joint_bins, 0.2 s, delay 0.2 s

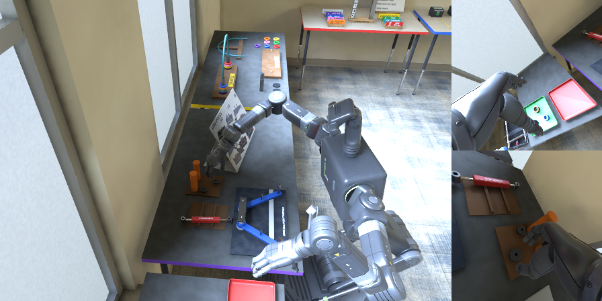R joints 109 60 -112 96 89 -40 8, 571 -285 73, 0 0 -100, 87 49 0, 48, tips 15 15 124, 24 78 125, 6 78 125, -10 40 66, -21 39 59. L joints 111 76 -55 90 91 -99 4, 451 460 372, 0 0 -100, -98 21 0, 96, tips 15 12 123, 21 -106 124, 4 -106 125, -13 -107 122, -28 -104 102. Torso joints 185. Base. Camera 664 1043 1313, -8 -77 -63, -99 10 0

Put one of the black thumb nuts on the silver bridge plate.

120 124 127 124 124 135 129 127 128 128 128 128 128 128 128 128 128 128 128 128 128 128 128 128 128 128 128 128 128 128 255 128 128 128 128 128 128 128 128 128 128 128 128 128 128 128 128 128 128 128
